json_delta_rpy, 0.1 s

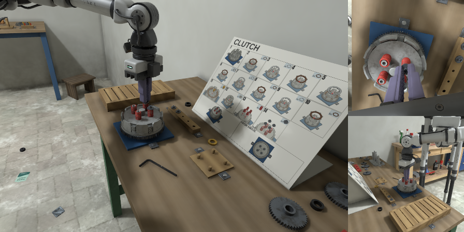R 604 -205 109, 0 0 -100, 95 -30 0, 8. Base. Camera 71 -459 392, 83 25 -51, 31 -95 5

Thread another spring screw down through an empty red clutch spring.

{"arm": {"grip": 0.00}}
